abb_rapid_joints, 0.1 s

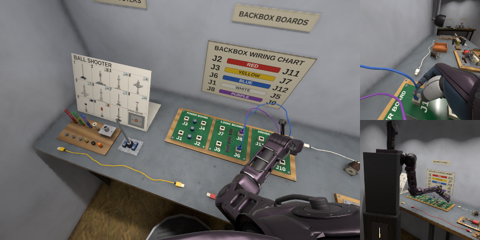R joints 16 -1 58 88 -37 -48 84, 374 -542 895, 56 -31 -77, -50 -86 -2, 0, tips 13 32 104, 14 47 105, 5 36 62, -8 34 55, -18 33 50. Torso joints 813. Base. Camera 122 -17 1524, 58 -11 -81, -19 -98 0
MoveAbsJ [16.1,-1.4,57.9,87.7,-36.7,-47.9,84.2], vmax, fine, tool0;
g_MoveTo 0.0;
Set_thumb [13.0,32.2,104.1];
Set_index [13.8,46.9,105.1];
Set_middle [5.4,36.3,62.0];
Set_ring [-8.0,33.9,54.8];
Set_little [-18.0,32.6,49.7];
Set_torso [812.8];
Set_base [0.0,0.0,0.0];

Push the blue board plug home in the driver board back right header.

MoveAbsJ [16.2,-1.3,58.0,86.5,-37.2,-47.1,84.9], vmax, fine, tool0;
g_MoveTo 0.3;
Set_thumb [12.7,30.1,104.4];
Set_index [13.8,47.9,105.1];
Set_middle [5.4,37.3,62.4];
Set_ring [-8.0,33.9,56.0];
Set_little [-18.0,32.6,50.7];
Set_base [-0.1,-0.2,0.0];
